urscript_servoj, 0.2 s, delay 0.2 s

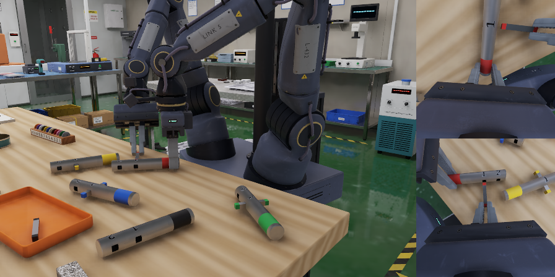R joints -26 13 -7 130 38 18 98, 375 -21 871, 30 57 -76, 89 -46 0, 7. L joints -11 18 21 118 -27 59 21, 340 90 867, 0 0 -100, -47 -88 0, 25. Torso joints 388. Camera 722 748 1132, -57 -78 -27, -81 59 -1
servoj([-0.4459, 0.2273, -0.1289, 2.2758, 0.6688, 0.3200, 1.7175]) # right
rq_move(239) # right
servoj([-0.1913, 0.3108, 0.3687, 2.0568, -0.4719, 1.0375, 0.3593]) # left
rq_move(198) # left
set_torso([0.388])

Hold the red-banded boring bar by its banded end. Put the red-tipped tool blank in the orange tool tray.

servoj([-0.6029, 0.1138, -0.2411, 2.2109, 0.4072, 0.4613, 2.0335]) # right
rq_move(255) # right
servoj([-0.1910, 0.3118, 0.3685, 2.0556, -0.4718, 1.0372, 0.3593]) # left
rq_move(255) # left
